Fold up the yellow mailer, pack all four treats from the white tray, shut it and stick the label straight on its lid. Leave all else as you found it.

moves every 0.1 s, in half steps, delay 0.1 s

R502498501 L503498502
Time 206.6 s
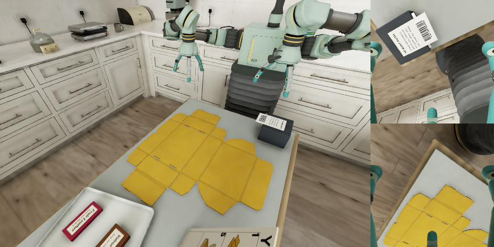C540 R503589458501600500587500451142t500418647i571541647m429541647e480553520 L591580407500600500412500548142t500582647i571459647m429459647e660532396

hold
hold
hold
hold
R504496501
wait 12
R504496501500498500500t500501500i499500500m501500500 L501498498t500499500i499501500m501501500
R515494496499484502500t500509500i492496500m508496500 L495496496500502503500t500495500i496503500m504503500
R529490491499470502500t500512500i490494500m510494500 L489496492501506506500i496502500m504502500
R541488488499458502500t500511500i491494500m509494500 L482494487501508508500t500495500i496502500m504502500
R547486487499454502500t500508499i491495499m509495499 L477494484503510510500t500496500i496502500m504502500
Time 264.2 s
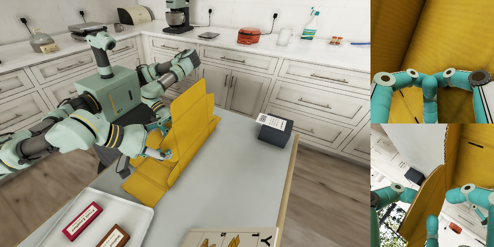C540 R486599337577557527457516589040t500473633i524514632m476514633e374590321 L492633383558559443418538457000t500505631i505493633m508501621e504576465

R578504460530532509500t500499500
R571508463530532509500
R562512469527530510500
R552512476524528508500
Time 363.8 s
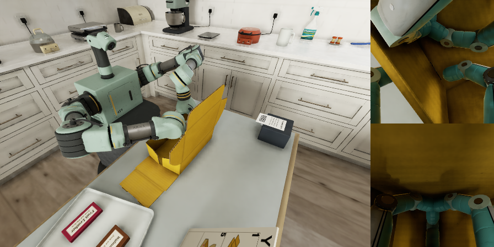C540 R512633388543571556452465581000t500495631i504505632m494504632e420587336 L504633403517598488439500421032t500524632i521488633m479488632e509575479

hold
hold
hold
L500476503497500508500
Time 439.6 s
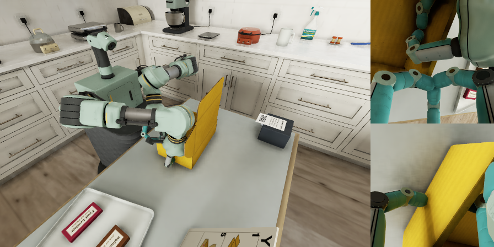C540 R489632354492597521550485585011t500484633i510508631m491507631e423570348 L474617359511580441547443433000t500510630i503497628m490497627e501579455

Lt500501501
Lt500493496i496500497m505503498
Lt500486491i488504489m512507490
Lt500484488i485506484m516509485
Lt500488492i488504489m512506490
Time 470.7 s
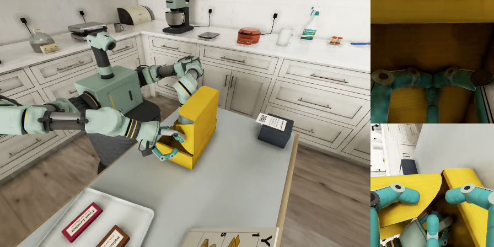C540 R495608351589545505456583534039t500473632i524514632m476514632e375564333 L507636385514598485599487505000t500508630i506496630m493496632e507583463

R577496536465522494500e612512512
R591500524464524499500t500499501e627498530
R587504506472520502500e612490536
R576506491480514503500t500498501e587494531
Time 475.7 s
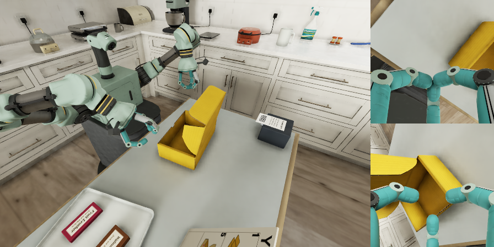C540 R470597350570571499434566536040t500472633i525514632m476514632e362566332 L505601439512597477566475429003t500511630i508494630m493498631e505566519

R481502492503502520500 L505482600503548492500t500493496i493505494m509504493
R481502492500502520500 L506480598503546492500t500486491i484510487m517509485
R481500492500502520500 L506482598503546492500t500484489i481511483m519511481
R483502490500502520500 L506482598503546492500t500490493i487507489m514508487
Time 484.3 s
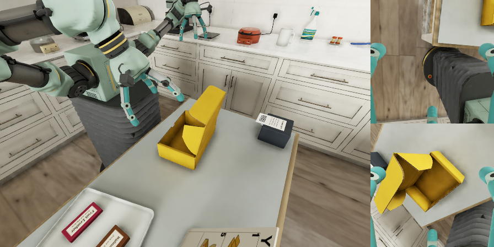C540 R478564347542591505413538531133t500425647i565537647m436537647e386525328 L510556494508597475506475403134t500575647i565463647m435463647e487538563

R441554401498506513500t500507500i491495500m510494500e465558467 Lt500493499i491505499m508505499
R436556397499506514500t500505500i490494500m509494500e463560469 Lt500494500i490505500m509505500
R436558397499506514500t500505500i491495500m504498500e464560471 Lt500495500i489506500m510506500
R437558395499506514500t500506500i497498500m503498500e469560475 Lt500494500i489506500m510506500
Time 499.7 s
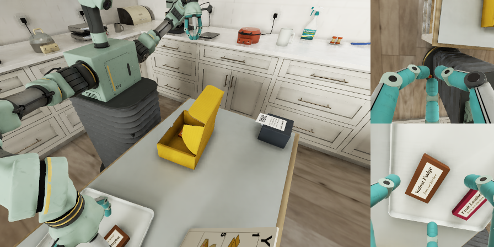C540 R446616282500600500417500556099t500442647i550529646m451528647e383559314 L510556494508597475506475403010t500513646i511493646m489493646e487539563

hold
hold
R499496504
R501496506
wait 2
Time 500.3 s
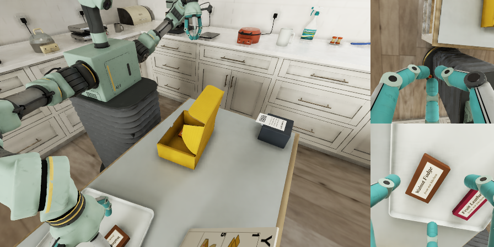C540 R446616282500600500417500556099t500442647i550529646m451528647e383559314 L510556494508597475506475403010t500513646i511493646m489493646e487539563

hold
R498518503500498500500
R498540506500496500500
R498558506
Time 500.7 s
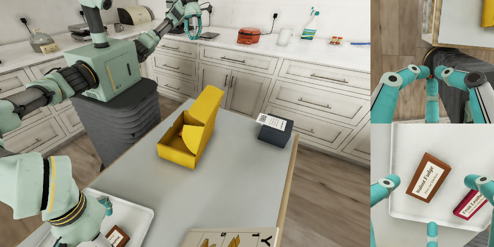C540 R447617283500600500417500556099t500442647i550529646m451528647e383559314 L510556494508597475506475403010t500513646i511493646m489493646e487539563

R499560504500496500500
R498554503
R498544503
R498528503
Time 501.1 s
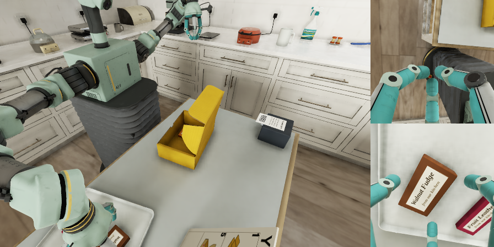C540 R447627283500600500416500554099t500442647i550529646m451528647e383563313 L510556494508597475506475403010t500513646i511493646m489493646e487539563

R499512502
hold
Rt500504500i496498500m503498500
Rt500512500i489494500m510494500
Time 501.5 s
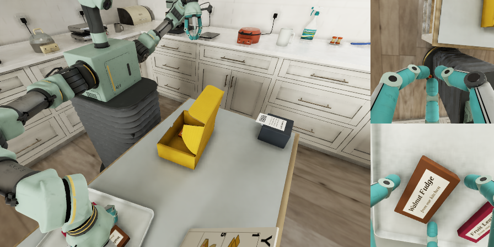C540 R447630283500600500416500554098t500443647i550529646m451528647e383565313 L510556494508597475506475403010t500513646i511493646m489493646e487539563

Ri489494500
Rt500508500i491494500m509495500
Rt500499500i496497500m504498500
Rt500502500
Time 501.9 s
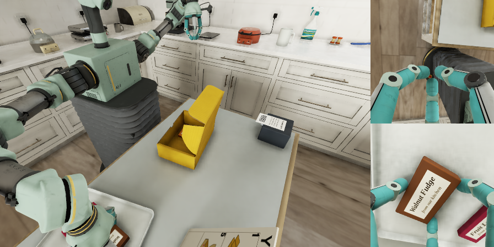C540 R447630283500600500416500554076t500453647i539523647m461523647e383565313 L510556494508597475506475403010t500513646i511493646m489493646e487539563

Rt500508498i492495498m508495498
Rt500514497i485491496m515491496
Rt500514497i484490496m516490496
Rt500516497i487489497m513490497
Rt500513498i496492499m504492499
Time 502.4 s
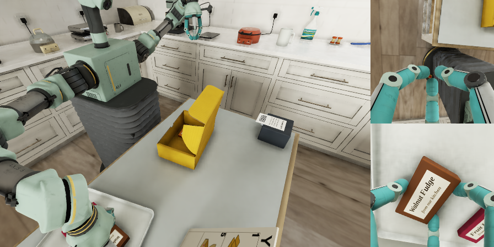C540 R447630283500600500416500554063t500455646i530521645m470521645e383565313 L510556494508597475506475403010t500513646i511493646m489493646e487539563

Rt500510499i503493501m496494501
Rt500508499i506494501m493495501
Rt500507500i506496501m493496501
Rt500506499i506497500m494497500
R499482502t500505499i505498500m495498500
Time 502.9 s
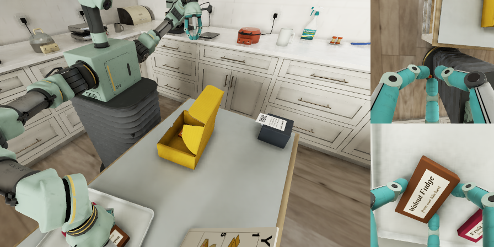C540 R447630283500600500416500554064t500454647i530520646m469521646e383565313 L510556494508597475506475403010t500513646i511493646m489493646e487539563

R499456502i504499500m496499500
R502428511500504500500i503497500m497498500
R507410532498512499500t500509499i499494500m501495500
R515412561500524497500t500511499i495492499m505492499
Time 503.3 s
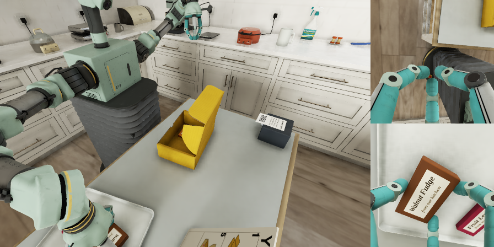C540 R447625283500600500416500554069t500454646i534521646m465522646e383563313 L510556494508597475506475403010t500513646i511493646m489493646e487539563

R525428585500536497500t500512498
R529448603500542497500t500510499i496493499m503493499
R534460611500546497500t500508499i499494499m501494499
R535466612501546496500t500507499i501495499m499495499
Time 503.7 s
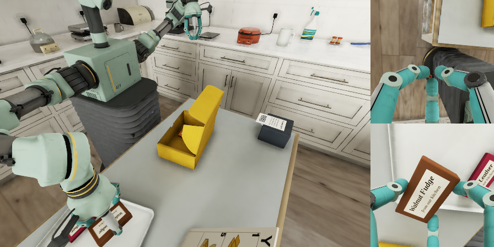C540 R450613295502600499427502568067t500454647i533520646m466521646e382559314 L510556494508597475506475403010t500513646i511493646m489493646e487539563

R535468612501546496500t500507499i501496500m499496500
R537472613501546496500i501497500m499497500e534480505
R537476613501546496500t500508499i499495500m501495500
R540482613501548496500t500509499i498494499
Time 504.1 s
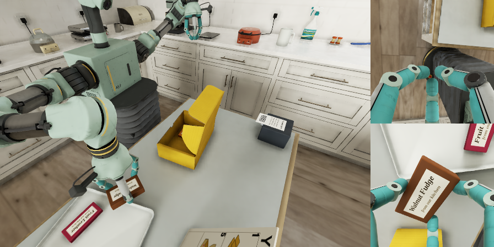C540 R457608314503600498447503585068t500454647i534521646m466521646e385557314 L510556494508597475506475403010t500513646i511493646m489493646e487539563

R542488612504548495500
R544494610504548495500i499495499m500495499
R545496612504546495500
R546500610501546496500t500508499i500496499
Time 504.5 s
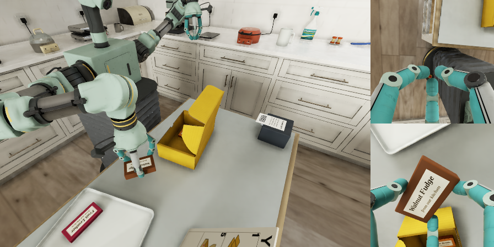C540 R464606332505600498473504596068t500454647i534520646m466521646e393554316 L510556494508597475506475403010t500513646i511493646m489493646e487539563

R550500608501546496500i500496500m500496500
R555500604502548494500i500495500m500495500
R562500599504548495500t500509499i499495500m501495500
R570500595505548494500
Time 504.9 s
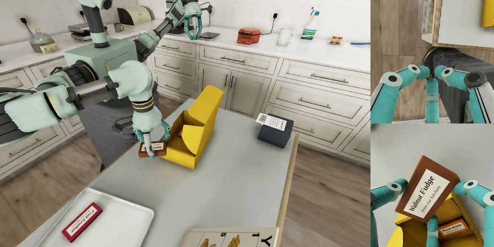C540 R473606351507600496499504600068t500454647i534520646m466521646e408553319 L510556494508597475506475403010t500513646i511493646m489493646e487539563

R576500590504546495500
R581506583504544495500t500508499i500495499m500495499
R579514575504542495500i500496499m500496499e597508553
R567530558502534497500t500507499
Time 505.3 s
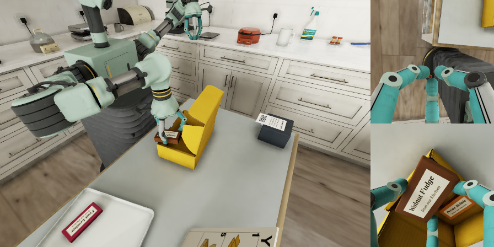C540 R486607366508600496526502597068t500454647i534520646m466521647e425554326 L510556494508597475506475403010t500513646i511493646m489493646e487539563

R544544532503522500500
R522544511t500508499i499495500m501495500
R507528497502502501500t500509499i498494500m502494500
R500510497i498494499
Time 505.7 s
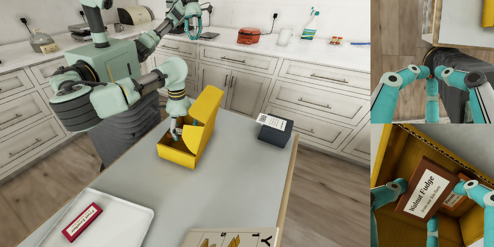C540 R495614373508600496541501591068t500454647i534520646m466521646e436557331 L511556494508597475506475403010t500513646i511493646m489493646e487539563

Rm501494499
Rt500508499i500495499m500495499
Ri501496500m499496500
hold
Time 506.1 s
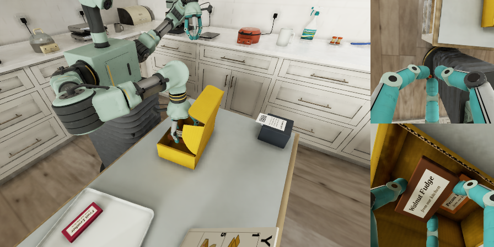C540 R495615373507600496541501591068t500454647i533520646m466520646e436559331 L510556494508597475506475403010t500513646i511493646m489493646e487539563

Ri499495500m500495500
Ri499495499m501495499
R495498496
Ri500495499m500496499
Ri500496500
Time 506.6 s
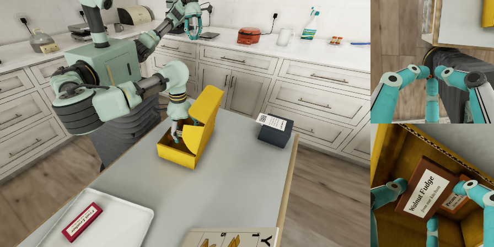C540 R495615373507600496541501591068t500454647i534520646m466520646e436559331 L511556494508597475506475403010t500513646i511493646m489493646e487539563

Ri500495500m500495500
Rt500509499i499495500m501495500
Ri499494499
R498500499i499495499
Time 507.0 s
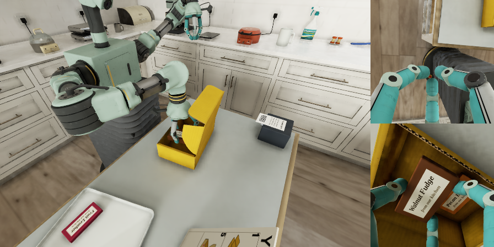C540 R495615373507600496541501591068t500454647i534520647m466521647e436559331 L511556494508597475506475403010t500513646i511493646m489493646e487539563

R502520497502500501500t500508499i500495499m500495499
R506544495502500504500i500496499m500496499
R509564494504500505500
R511568495503500507500i500495500
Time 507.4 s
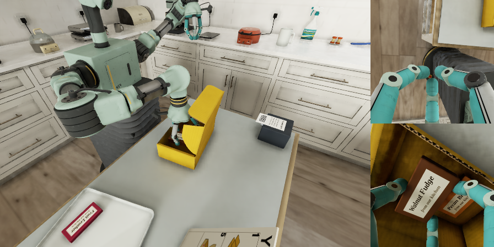C540 R496620372506600497541500591068t500454647i534520646m466521646e436561331 L510556494508597475506475403010t500513646i511493646m489493646e487539563

R509558494t500509499i499494500m501495500
R506542495500500503500t500507499i499496500m501496500
R502524497t500502500i500499500m500499500
Rt500499500i501500500m499500500
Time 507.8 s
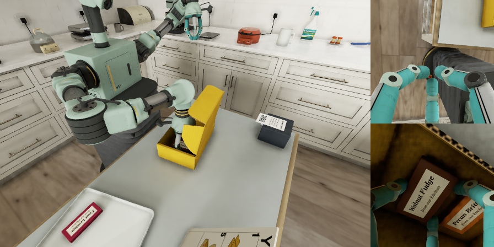C540 R498630371503600498540501591068t500454647i534520646m466521646e439567332 L511556494508597475506475403010t500513646i511493646m489493646e487539563

Rt500498500i502501500m498501500
Rt500497500i504502500m496502500
Rt500496500i505502500m495502500
Rt500494500i509505500m491504500
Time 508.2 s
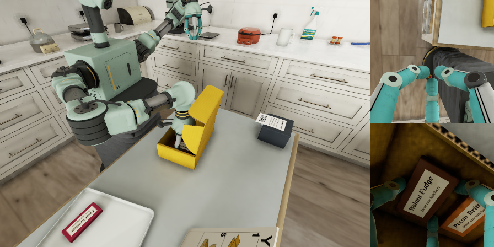C540 R498631371503600498541501591074t500450647i536522646m463522646e439568332 L510556494508597475506475403010t500513646i511493646m489493646e487539563

Rt500498500i508504500
hold
hold
R496492499t500501500
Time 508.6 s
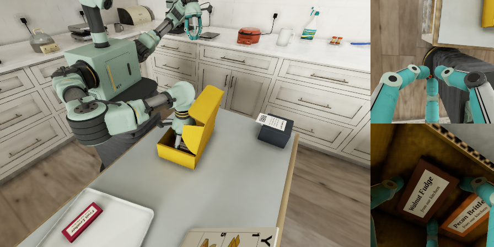C540 R498631372503600498541501591087t500447647i544526646m456526646e439568332 L511556494508597475506475403010t500513646i511493646m489493646e487539563

R492470501500500497500
R488440503498500496500
R481408506497500493500
R474390506496498492500
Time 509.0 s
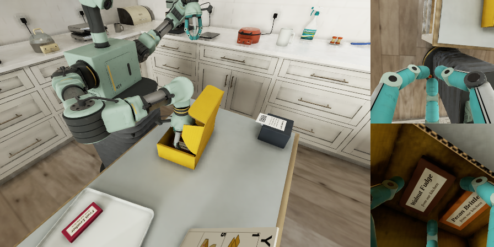C540 R497625372505600497541500591087t500448647i544526646m456526646e438566331 L511556494508597475506475403010t500513646i511493646m489493646e487539563

R462398495496488492500
R449420478496474495500t500502500i499499500m501499500
R442452461496464499500t500504500i495497500m505497500
R440474449496456502500t500502500i499499500m501499500
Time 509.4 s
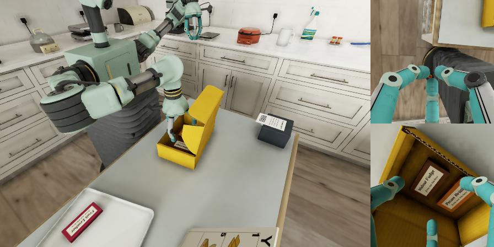C540 R491609371509599496533501594086t500449647i544526646m456525646e432556329 L510556494508597475506475403010t500513646i511493646m489493646e487539563

R440490447498454503500t500505500i494496500m506496500
R441494445498452503500t500499500i501501500m499501500
R439496444498454503500t500499500
R439496444496454505500
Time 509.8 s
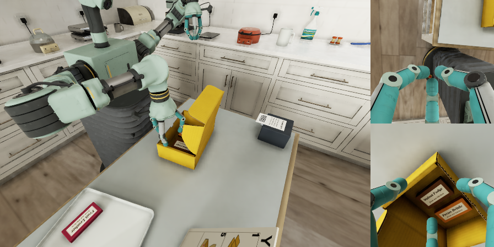C540 R481607362509600496506503600079t500452647i541524646m459523646e421554323 L510556494508597475506475403010t500513646i511493646m489493646e487539563

R441496442496454505500
R443498442496452505500i501500500
R446498441496452502500
R446498441496452502500
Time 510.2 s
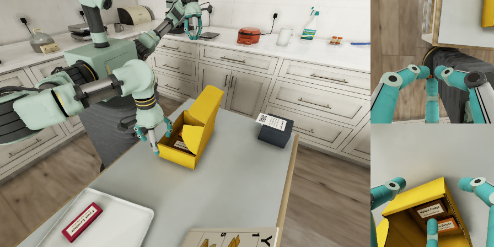C540 R472607352508600497479505598083t500450647i543525646m457525646e408553319 L510556494508597475506475403010t500513646i511493646m489493646e487539563

R447498440498452503500
R446498439498452503500
R449498438498454503500
R449498438498454503500
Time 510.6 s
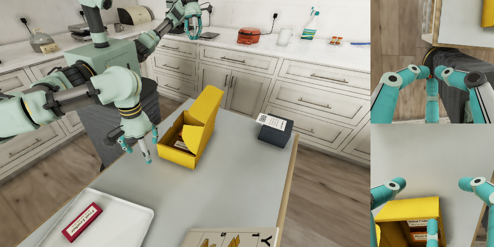C540 R463607342507600498453505588083t500450647i543525646m457525646e396554316 L510556494508597475506475403010t500513646i511493646m489493646e487539563

R449498438498452503500
R449500438498452503500
R449500438496452502500
R449500438496452502500
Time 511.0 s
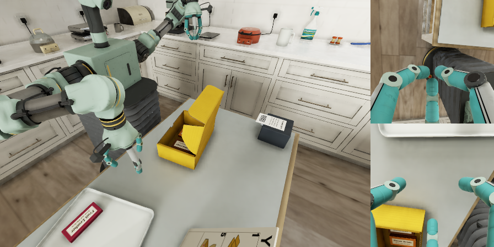C540 R455608331506600498431505572083t500450647i543525646m457525646e385556314 L510556494508597475506475403010t500513646i511493646m489493646e487539563

R449498438496452502500
R447498440498452503500
R449498438498454503500
R449500438498454503500
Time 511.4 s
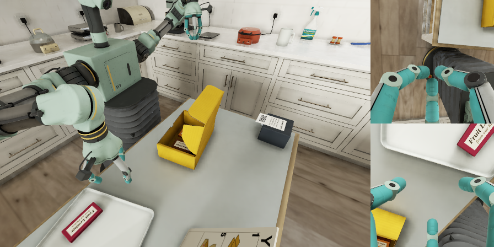C540 R446608321506600498414506550083t500450647i543525646m457525646e375559314 L510556494508597475506475403010t500513646i511493646m489493646e487539563

R450500439498452503500
R451502438498452503500
R451502438498452503500
R451504438499452502500
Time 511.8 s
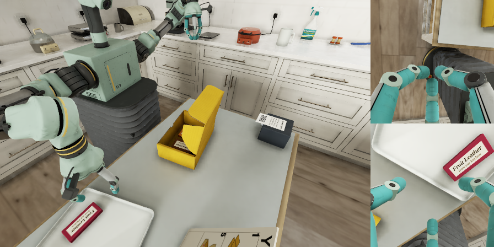C540 R438608310504600499403504525083t500450647i543525646m457525646e367562315 L510556494508597475506475403010t500513646i511493646m489493646e487539563

R451504438499452502500
R451504438499452502500
R452504436498452503500
R452506436498452503500
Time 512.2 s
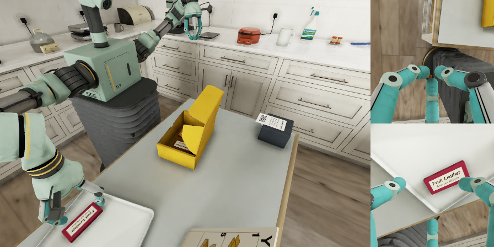C540 R430609299504600500400504497083t500450647i543525646m457525646e361565316 L510556494508597475506475403010t500513646i511493646m489493646e487539563

R452506436499452502500
R452506436499452502500
R454506437499452502500
R454506437499452502500
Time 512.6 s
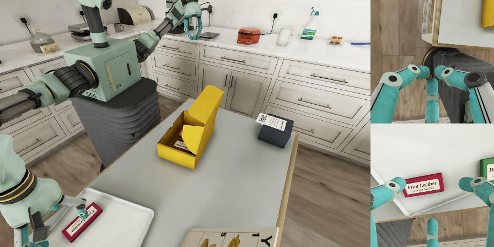C540 R422611288503600501405503470083t500450647i543525646m457525646e358567316 L510556494508597475506475403010t500513646i511493646m489493646e487539563

R453506439499452502500
R451506438499452502500
R451506438498452503500
R454506437498452503500
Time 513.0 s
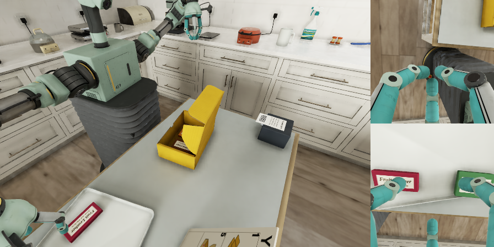C540 R414612277502600501417502445083t500450647i543525646m457525646e357568317 L510556494508597475506475403010t500513646i511493646m489493646e487539563

R454506437498452503500
R454506437499454502500
R456506441499456502500
R462504450499462502500
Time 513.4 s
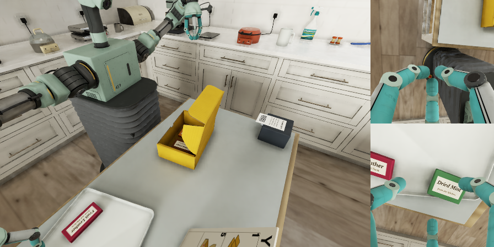C540 R407614266501600501435501424083t500450647i543525646m457525646e358567316 L510556494508597475506475403010t500513646i511493646m489493646e487539563

R476500468497474500500
R488498486
hold
hold
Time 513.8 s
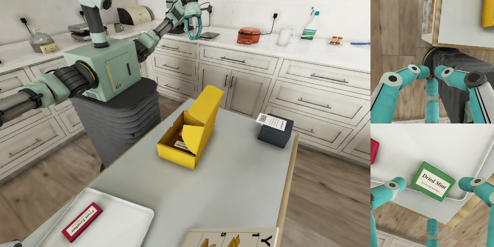C540 R403615261500600500446500416083t500450647i543525646m457525646e360566316 L510556494508597475506475403010t500513646i511493646m489493646e487539563

R498496503500500500500
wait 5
R501496506
hold
hold
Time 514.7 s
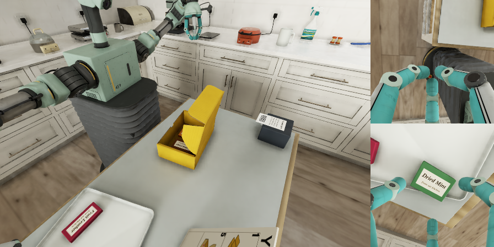C540 R403615261500600500446500416083t500450647i543525646m457525646e360566316 L510556494508597475506475403010t500513646i511493646m489493646e487539563

hold
hold
R505516504502500511500
R509538504505500521500
R509554504507500525500
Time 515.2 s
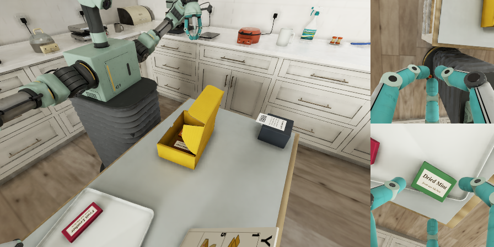C540 R403616261498600501446499416083t500450647i543525646m457525646e360566316 L510556494508597475506475403010t500513646i511493646m489493646e487539563

R505558504506500519500
R498554503
R495546504
R494528505
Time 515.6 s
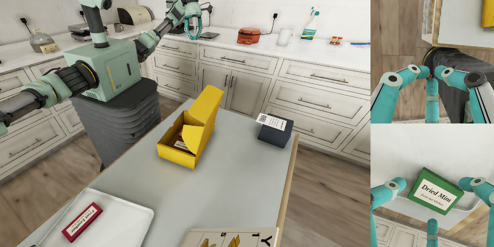C540 R404626262487599504447496415083t500450647i543525646m457525646e367566314 L511556494508597475506475403010t500513646i511493646m489493646e487539563

hold
hold
Rt500504500i496498500m504498500
Rt500512500i490494500m510494500
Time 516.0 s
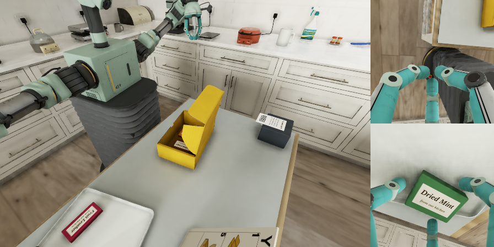C540 R403629262487599504447496415083t500450647i543525646m457525646e366568314 L510556494508597475506475403010t500513646i511493646m489493646e487539563

R499498502t500512500i490494500m510494500
Rt500504499i497498500m503498500
Rt500505499i494496499m506496499
Rt500509498i488493497m512493497
Rt500514497i482490495m518490495
